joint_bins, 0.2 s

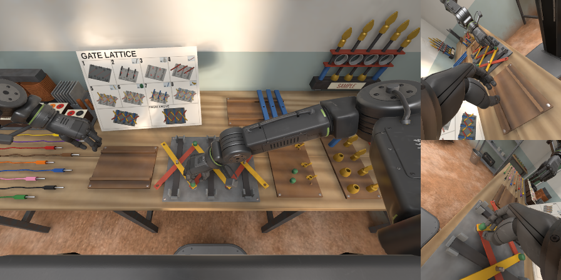R joints 84 27 -115 117 65 -31 10, 350 40 63, 0 0 -100, 1 100 0, 12, tips 15 32 103, 20 56 106, 5 56 106, -8 34 55, -18 33 50. L joints 100 81 -113 98 127 -69 -85, 413 363 150, 0 0 -100, 0 100 0, 20, tips 13 -23 104, 20 -56 105, 6 -56 105, -8 -34 56, -18 -33 50. Torso joints 739. Base. Head 0 55. Camera 126 3 598, 57 0 -82, 0 -100 0

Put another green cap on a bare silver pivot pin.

138 155 115 136 142 137 104 64 127 125 128 128 128 128 128 128 128 128 128 128 128 128 128 128 128 128 127 128 128 128 65 128 128 128 128 128 128 128 128 128 128 128 128 128 128 128 128 128 128 128 128 128
